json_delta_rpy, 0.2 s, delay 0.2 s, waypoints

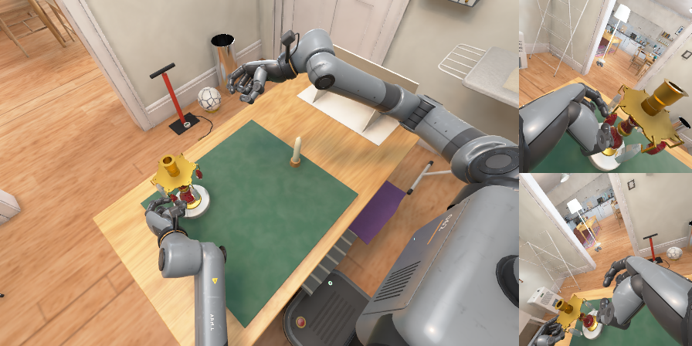R 641 -66 336, 4 87 -50, 98 -13 -16, 10, tips 17 27 108, 26 65 109, 6 43 75, -13 40 66. L 636 208 148, 50 -70 -51, -75 -64 16, 3, tips 17 -31 108, 25 -57 109, 6 -44 69, -13 -41 62. Camera 240 243 762, 39 -37 -84, -72 -70 -3

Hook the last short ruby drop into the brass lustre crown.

{"right": {"position": {"x": 0.3, "y": 0.0, "z": -0.2}, "rotation": {"roll": 0.0, "pitch": 0.0, "yaw": -0.6}, "thumb": {"thumb_x": -0.1, "thumb_y": 0.1, "thumb_z": 0.0}, "index": {"index_x": 0.3, "index_y": 0.0, "index_z": 0.0}, "middle": {"middle_x": 0.0, "middle_y": 0.0, "middle_z": 0.1}, "ring": {"ring_x": -0.1, "ring_y": 0.1, "ring_z": -0.3}}, "left": {"position": {"x": 0.4, "y": 0.9, "z": -0.2}, "rotation": {"roll": 0.0, "pitch": 0.0, "yaw": -3.0}, "grip": 0.09, "thumb": {"thumb_x": -0.1, "thumb_y": 4.0, "thumb_z": 0.1}, "index": {"index_x": 0.0, "index_y": -5.0, "index_z": 0.1}, "middle": {"middle_x": 0.0, "middle_y": 0.0, "middle_z": -0.1}, "ring": {"ring_x": 0.1, "ring_y": 0.0, "ring_z": -0.1}}}
